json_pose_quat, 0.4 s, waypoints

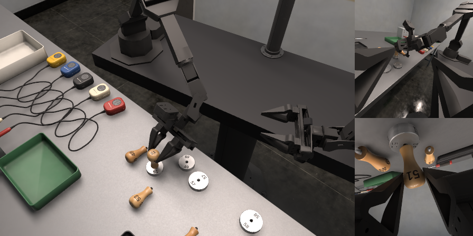R 456 -100 71, 81 -22 -54, 29 96 4, 33. L 285 131 176, 35 -94 0, -94 -35 1, 66. Camera 796 194 756, -54 -35 -76, -53 85 -1
{"right": {"position": [0.456, -0.100, 0.071], "rotation": [0.474, 0.140, 0.868, -0.052], "gripper": 0.033}, "left": {"position": [0.285, 0.131, 0.176], "rotation": [0.406, 0.581, -0.401, 0.581], "gripper": 0.066}}

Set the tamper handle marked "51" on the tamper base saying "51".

{"right": {"position": [0.455, -0.100, 0.069], "rotation": [0.470, 0.138, 0.870, -0.056], "gripper": 0.056}, "left": {"position": [0.285, 0.131, 0.175], "rotation": [0.405, 0.584, -0.400, 0.579]}}
